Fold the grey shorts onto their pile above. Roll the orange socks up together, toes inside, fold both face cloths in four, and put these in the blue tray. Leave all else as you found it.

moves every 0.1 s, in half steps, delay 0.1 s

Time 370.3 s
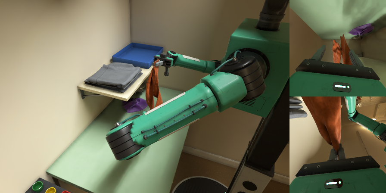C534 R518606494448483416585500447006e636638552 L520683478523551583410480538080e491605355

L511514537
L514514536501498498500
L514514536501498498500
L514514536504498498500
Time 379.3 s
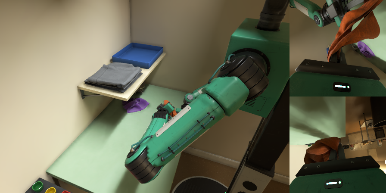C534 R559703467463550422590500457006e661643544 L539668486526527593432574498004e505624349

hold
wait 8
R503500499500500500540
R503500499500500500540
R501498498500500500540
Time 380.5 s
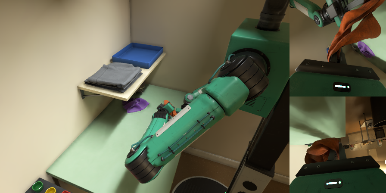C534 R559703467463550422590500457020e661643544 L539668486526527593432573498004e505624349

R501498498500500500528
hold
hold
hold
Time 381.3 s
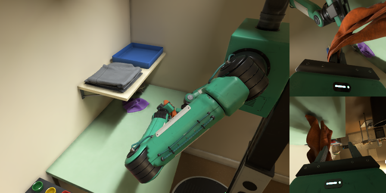C534 R559703467463550422590500457070e661643544 L539668486526527593432573498004e505624349

R524480542504512498500
R529472554506516497500
R531468559506520497500
R529470558506524497500
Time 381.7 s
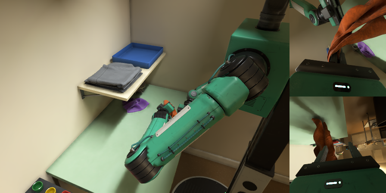C534 R563699476457553427586500449070e668638549 L540668486526527593432573498004e505624349

R524474551505528496500
R517476542502532497500
R513478538501534498500
R512478535501534498500
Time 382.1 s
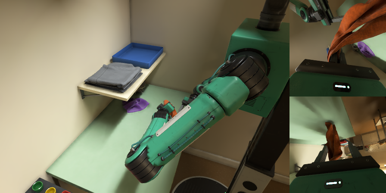C534 R568694487445557439574499433070e679628553 L540668486526527593432573498004e505624349

R511478534501534498500
R508478535500536500500
R506480534500536500500
R505480531501536498500
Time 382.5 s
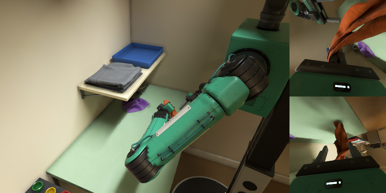C534 R570689495432558455555499416070e690626549 L540668486526527593432573498004e505624349

R503482532501536498500
R501484531501536498500
R497484529501534498500
R496484528501534498500
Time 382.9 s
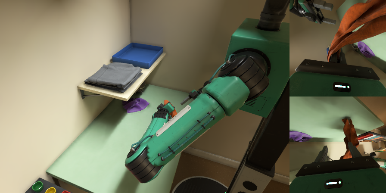C534 R571686502423559474531499405070e702631532 L540668486526527593432573498004e505624349

R493484528503536499500
R492488526503536499500
R488488521501536498500
R485490519501536498500
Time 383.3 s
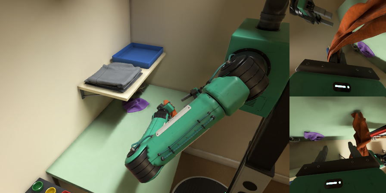C534 R569683509420560495506499400070e706639508 L540668486526527593432573498004e505624349

R484492516501536498500
R482492515501534498500
R485494510501528498500e454526395
R490496506501518498500e462516425
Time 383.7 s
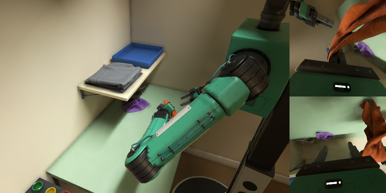C534 R566681513422561516480500402070e699647482 L540668486526527593432573498004e505624349

R496498502500510500500e479508460
Re491502488
hold
hold
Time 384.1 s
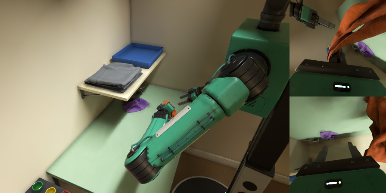C534 R564681514425562523471500404070e694649472 L539668485526527593432573498004e505624349

hold
hold
L503498499492492477500
L503498499486486453500
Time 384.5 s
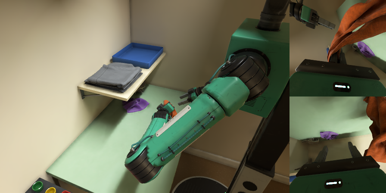C534 R564681514425562523471500404070e694649472 L539668486526527593433575497004e505624349

L503498499485482443500
L503500499485482443500
L503498499485484443500
L503498499484484444500
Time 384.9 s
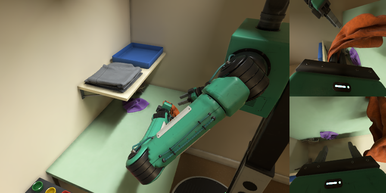C534 R564681514425562523471500404070e694649472 L540668486526527593471594481004e506625348

L500500500484482444500
L503498499485482443500
L503498499486484444500
L503498499485484445500e513512494
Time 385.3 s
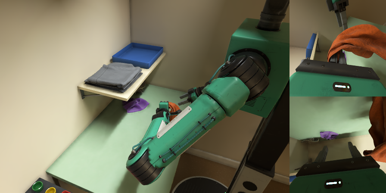C534 R564681514425562523471500404070e694649472 L539668485526527593514594468004e506625348

L502500501484482444500e539534481
L506498497485484443500e544538479
L503494499484484444500e536530486
L503498499484482444500
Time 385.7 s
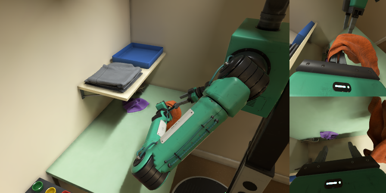C534 R564681514425562523471500404070e694649472 L539668485526527592554575462004e510629346

L502498501485482443500
L502498501485482443500
L502498501484482444500
L503498499484484444500
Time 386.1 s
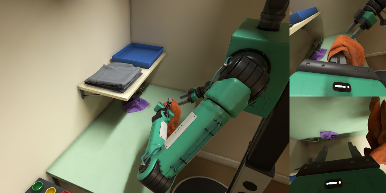C534 R564681514425562523471500404070e694649472 L539668486526528593584541464004e515633345

L503498499486484444500
L503498499486484448500
L503500499489488466500
hold
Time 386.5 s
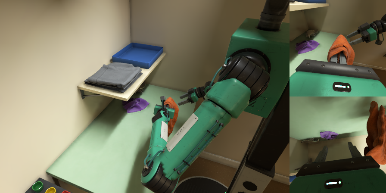C534 R564681514425562523471500404070e694649472 L539668485526528593596502472004e518635344

hold
hold
hold
hold
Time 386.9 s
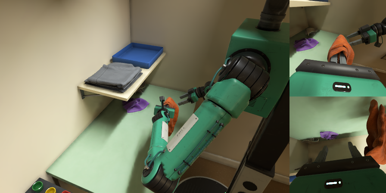C534 R564681514425562523471500404070e694649472 L540668485526528593596500473004e518635344

hold
hold
hold
hold
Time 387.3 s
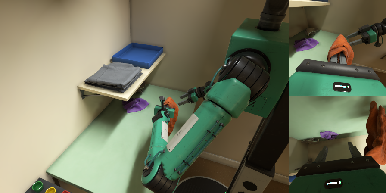C534 R564681514425562523471500404070e694649472 L539668485526528593596500473004e518635344

hold
hold
hold
hold
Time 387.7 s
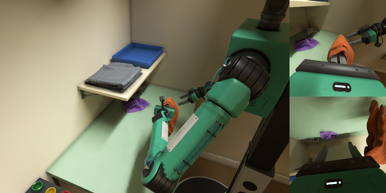C534 R564681514425562523471500404070e694649472 L539668485526528593596500473004e518635344

hold
hold
hold
hold
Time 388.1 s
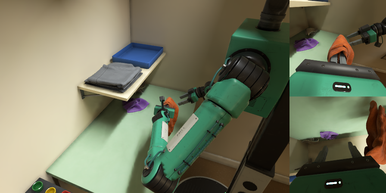C534 R564681514425562523471500404070e694649472 L539668485526528593596500473004e518635344

hold
hold
hold
L503498499495494476500
L503498499488488456500
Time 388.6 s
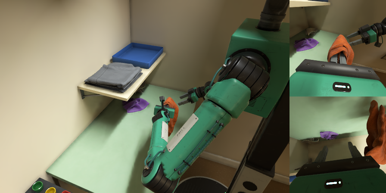C534 R564681514425562523471500404070e694649472 L539668485526528593596500473004e518635344

L502498501484484447500
L502498501484484447500
L503498499486484448500
L503498499486484448500
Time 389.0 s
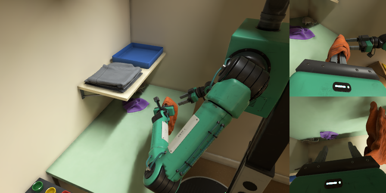C534 R564681514425562523471500404070e694649472 L539668486526528592592464485004e520636344

L503498499485484445500
L503500499485484445500
L503498499486484448500
L503498499486484448500
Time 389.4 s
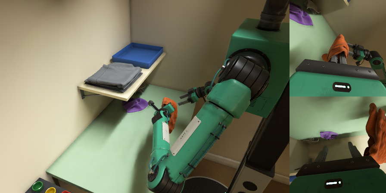C534 R564681514425562523471500404070e694649472 L539668485526527593572430500004e523638343

L503498499484484447500
L503500499484484447500
L502498501484484447500
L500498500487486451500e504504500
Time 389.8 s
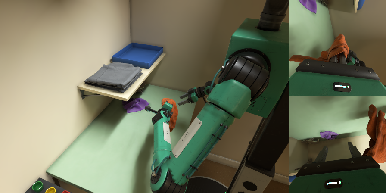C534 R564681514425562523471500404070e694649472 L540668485526527593539409516004e525640343

L503498499492490470500
L503498499497496489500
hold
hold
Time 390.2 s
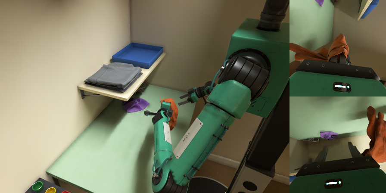C534 R564681514425562523471500404070e694649472 L540668486526527593516404524004e526641343

hold
hold
hold
hold
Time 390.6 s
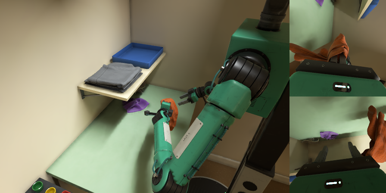C534 R564681514425562523471500404070e694649472 L540668486526527593516404524004e526641343

hold
hold
hold
hold
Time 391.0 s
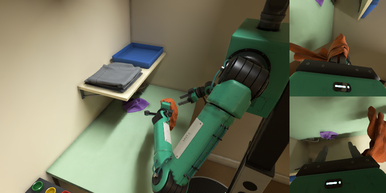C534 R564681514425562523471500404070e694649472 L540668486526527593516404524004e526641343

hold
hold
hold
hold
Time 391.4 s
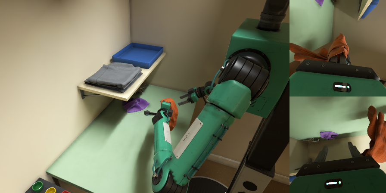C534 R564681514425562523471500404070e694649472 L540668486526527593516404524004e526641343

hold
hold
L503500499492492474500
L503500499485486450500
L503498499482482439500
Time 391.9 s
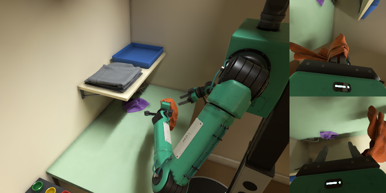C534 R564681514425562523471500404070e694649472 L540668486526528593509404526004e527641343

L500498500483482437500
L503498499485482438500
L503498499484482440500
L503498499482482439500
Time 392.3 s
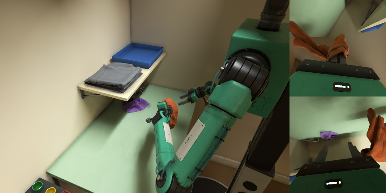C534 R564681514425562523471500404070e694649472 L540668486526527593463414536004e530643342

L502498501482482439500
L502498501482482439500
L500498500484482444500
L503498499490488464500
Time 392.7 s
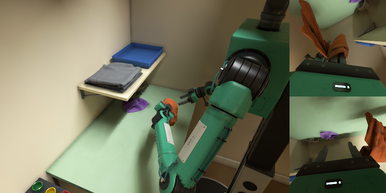C534 R564681514425562523471500404070e694649472 L539668486526527593425445538004e533645343

L504498498496496486500
hold
hold
hold
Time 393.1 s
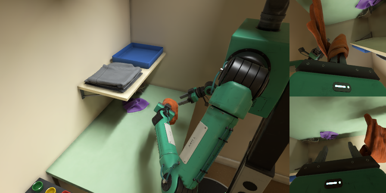C534 R564681514425562523471500404070e694649472 L540668485526527593416460536004e534645342

hold
hold
hold
hold
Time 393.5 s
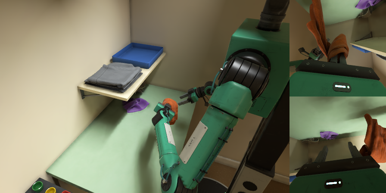C534 R564681514425562523471500404070e694649472 L540668485526528593416459536004e534645342

hold
hold
hold
hold
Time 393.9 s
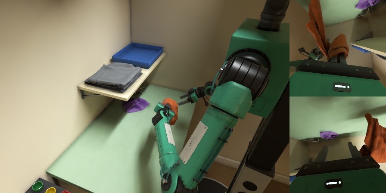C534 R564681514425562523471500404070e694649472 L540668485526528593416459536004e534645342

hold
hold
hold
hold
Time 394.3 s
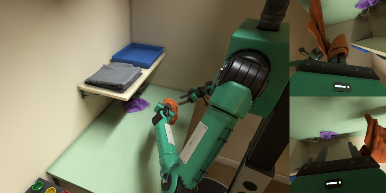C534 R564681514425562523471500404070e694649472 L540668485526528593416459536004e534645342

hold
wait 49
Re506500522
R500498500e515496562
Re521494593
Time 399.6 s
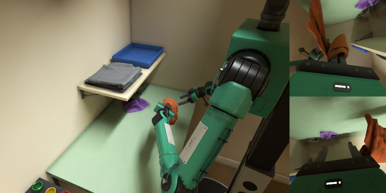C534 R564681513425562523471500404070e694649474 L540668485526527593416459536004e534645342

Re519490603
Re514488605
Re508484606
Re501480607
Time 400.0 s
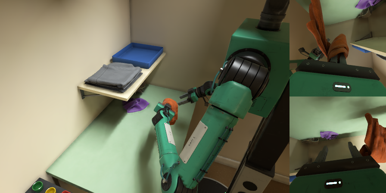C534 R564681514425562523471500404070e698647494 L540668486526528593416459536004e534645342

Re495478605
Re487476603
Re481474602
Re474470601
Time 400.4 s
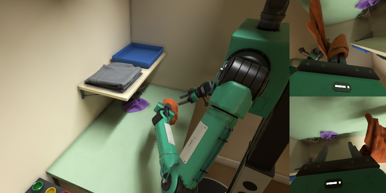C534 R564681514424561523471500404070e697643516 L540668486526528593416459536004e534645342

Re469468598
Re464466590
Re460466585
Re456466581
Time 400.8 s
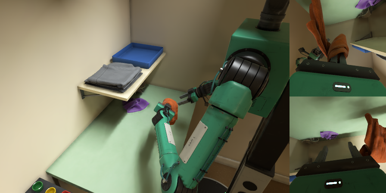C534 R564681514424561523471500404070e691636536 L540668486526528593416459536004e534645342

Re453466574
Re451464569
R503498499501500498500e450464563
Re450468554
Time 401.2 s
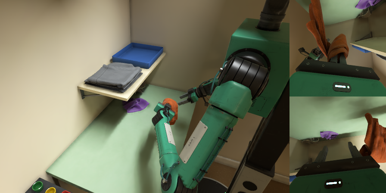C534 R564681514424561523471500404070e682629551 L540668486526528593416459536004e534645342

R501498498
R501500498e488492514
hold
hold
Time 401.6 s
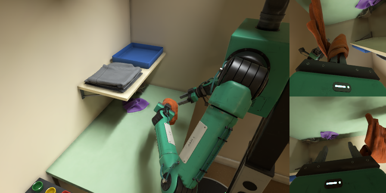C534 R564681514425562523471500404070e675625559 L540668486526528593416459536004e534645342

hold
hold
R501498498
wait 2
R501492498497506498530 L501498498496494484500
R501482498493512496500 L501498498491490467500
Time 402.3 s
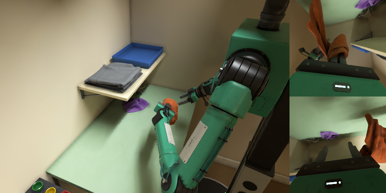C534 R564681514425562523471500404070e675624559 L540668486526528593415460536004e534645342

R499472497488520493500 L501498498490488462500
R499468497484524491500 L501500498488488461500
R499466497483526490500 L503500499489488459500
R498466496484528488500 L503498499491488460500
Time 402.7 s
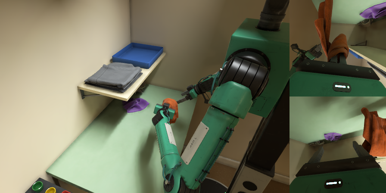C534 R564675514432569527457493410100e673627558 L539668486526528593405489530004e536646342

R499466495484528488500 L503498499490488462500e503502502
R499470495484528488500 L501498498488488461500
R498472496483528490500 L499498497488490461500
R499474495481526489500e459522488 L501498498490490464500
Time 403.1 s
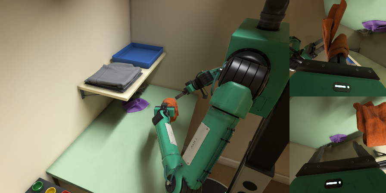C534 R563669513445578531438487422100e667632555 L540668486526528593404519521004e538647343

R499476495482526487500 L503498499495492476500
R497480494484528488500 L504498498
R497484494483528490500
R497488494481526493500
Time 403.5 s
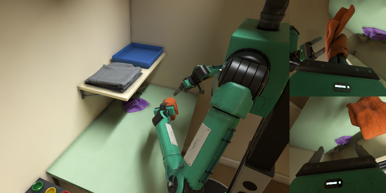C534 R562664512458586529423483438100e659638552 L540668486526527593407533516004e540648343

R495490493479524500500
R496492491477522508500
R495494488477522512500
R494494487477522512500
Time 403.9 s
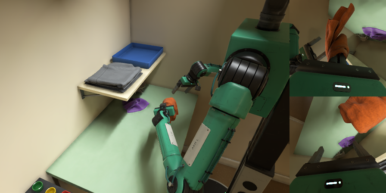C534 R561662511461589522414473456100e656642547 L539668486526527593407533516004e540648343

R491492483475522511500
R490492481475522511500e508512482
R489494480477522512500
R489496480477520512500
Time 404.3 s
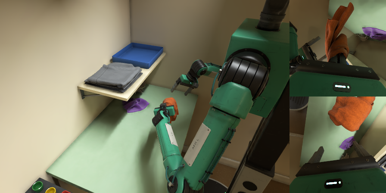C534 R559661507457589513411460477100e659645542 L540668486526527593407533516004e540648343

R487496474477520512500
R487494474475522511500
R485494473475522511500
R485496470478522510500
